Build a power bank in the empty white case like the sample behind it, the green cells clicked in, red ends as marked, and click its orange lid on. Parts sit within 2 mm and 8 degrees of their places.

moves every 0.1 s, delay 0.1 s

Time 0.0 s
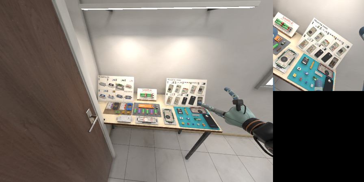C536 R603582340489519597599500511142t500418647i571541647m429541647e557511243

hold
B505501500
B517503500
B532505500
B545507500
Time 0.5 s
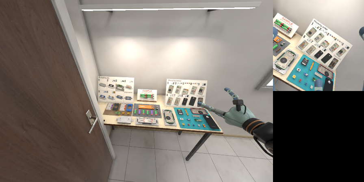C536 R603581340489519598599500512142t500418647i571541647m429541647e557511243

B552508500
B551507500
B543506500
B530505500
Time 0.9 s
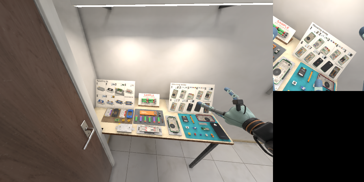C537 R603582340489520597599500512142t500418647i571541647m429541647e558511239

B515503500
hold
hold
hold
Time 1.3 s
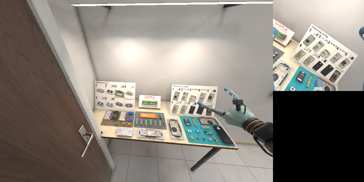C537 R603582340489519597599500511142t500418647i571541647m429541647e557511243

hold
hold
hold
hold
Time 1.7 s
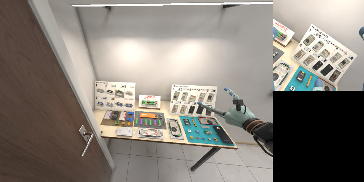C537 R603582340489519597599500512142t500418647i571541647m429541647e557511243

hold
hold
R497501503494495498500t500508500i493496500m507496500
R495502505487491496500t500512500i490494500m510494500
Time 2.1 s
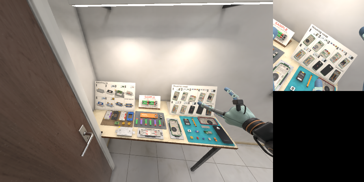C536 R603582340488521597599500513142t500419647i570541647m430541647e557511243

R495502505485490494500t500511500i490495500m510495500
R495502505485491492500t500508499i491495499m509495499
R495502505485492490500t500506500i491495500m509495500
R494502505486492490500t500505500i491494500m509494500
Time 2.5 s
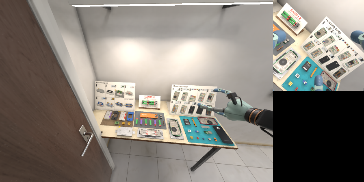C536 R600584342478543587596494527116t500433647i557533647m443533647e556511242

R494502505487492489500t500506500i490494500m510494500
R494503505488492487500t500507500i490494500m510494500
R494503505489493487500t500508500i490494500m510494500
R494503505489494487500t500508500i490494500m510494500
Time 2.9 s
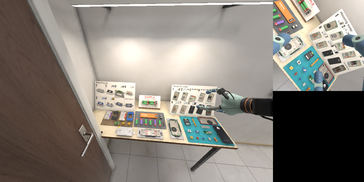C536 R598585344478563574590483541093t500441647i545526647m455526647e555511241

R493503506490493485500t500508500i490494500m510494500
R493503506491493485500t500508500i489494500m511494500
R492504505491493484500t500508500i489494500m511494500
R492504505492493484500t500512500i489494500m511494500
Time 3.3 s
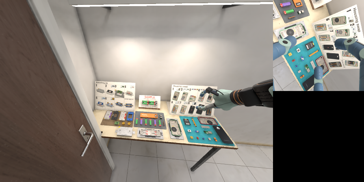C536 R595587346487577562580471553067t500451647i533519647m467519647e554510241

R492505506494493484500t500512500i489494500m511494500
R492506506495493484500t500512500i489494500m511494500
R491507506496492484500t500512500i495497500m505497500
R490507506497491483500t500513500i496497500m504497500
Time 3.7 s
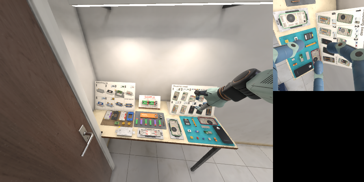C536 R592590348501584554564458564038t500466647i520512647m480512647e554510240

R490509506497490483500t500512500
R488511508499490485500t500502499i494497498m506497498
R484518511501489487500t500504500i499500500m501500500
R481523513502488488500t500503500
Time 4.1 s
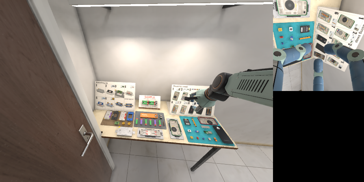C536 R587595352513584553541447574024t500476646i516509646m484509646e554510241

R482523513501486490500
R485520511500484491500i501500500m499500500
R489517508500483491500
R491514506499484490500
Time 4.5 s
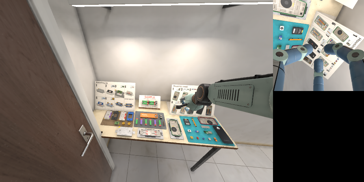C536 R580604357514581557515441579024t500480647i517510647m483510647e555511246

R492513505498484490500
R492513505498484490500
R493513505498484490500
R493512506498484490500
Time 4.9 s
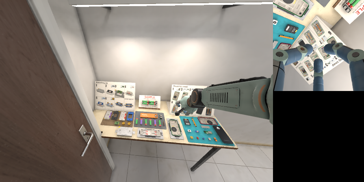C536 R576610359512580558486443581024t500480647i517510647m483510647e556512250

R493513505498484490500
R493514505498484491500
R492516505497484491500
R492516506496484490500
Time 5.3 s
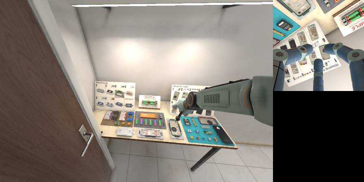C536 R573616362509581558458450576024t500480647i517510647m482510647e557513255

R493516506496484490500
R493517506496484491500
R493517505497484491500
R492517505497484491500
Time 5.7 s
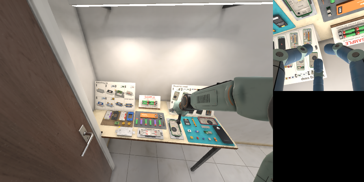C536 R570623364507583555434462565024t500480647i517510647m482510647e557516262

R492518504496484491500
R492518504496484491500
R492518505497484491500
R493519505497484492500
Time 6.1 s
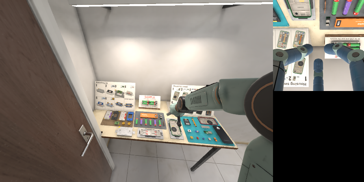C536 R566631366506585552416476548024t500480647i517510647m482510647e557518269

R493522505496483492500
R493525506495484492500
R495531509493485493500
R498536510490486494500
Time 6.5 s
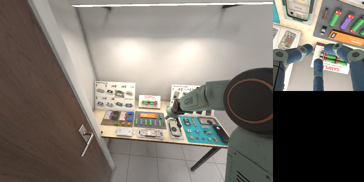C536 R563642369504588547404490526024t500480647i517510647m482510647e557523277

R500533511486490497500
R500526509485493499500
R500514505490496499500
hold
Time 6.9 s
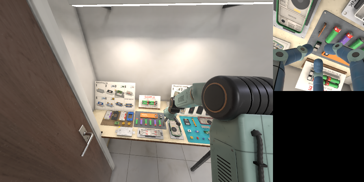C537 R563655372502596529401498513024t500480647i517510647m482510647e558533291

hold
hold
hold
R500509504492498501500
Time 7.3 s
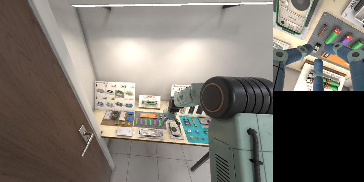C536 R563655372502596528401498513024t500480647i517510647m482510647e558534293

R501518508484497501500
R501521510481498501500
R501519509482498501500
R501511505489499501500
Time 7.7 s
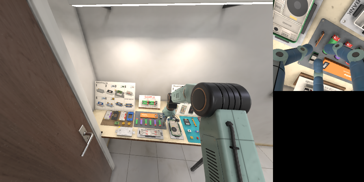C537 R563663374500600506400500510024t500480647i518510647m482510647e559543301

R500504501497500500500
R500500499
hold
R500501500
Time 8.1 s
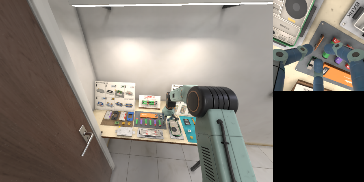C536 R563664375500600500400500509024t500480647i518510647m482510647e559549306

R497507502500499500500
R495513504500498500500
R496520504
R497523502
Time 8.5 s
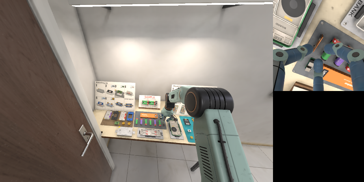C536 R562668376500600500400500508024t500480647i518510647m482510647e559551308

R498521501
R499515500
R500510500
R500507500
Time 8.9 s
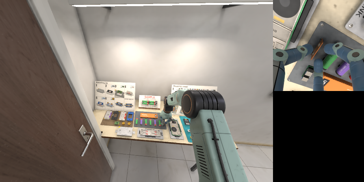C536 R561677377500600500400500508024t500480647i518510647m482510647e558556311

hold
hold
Rt500505500i495498500m505498500
hold
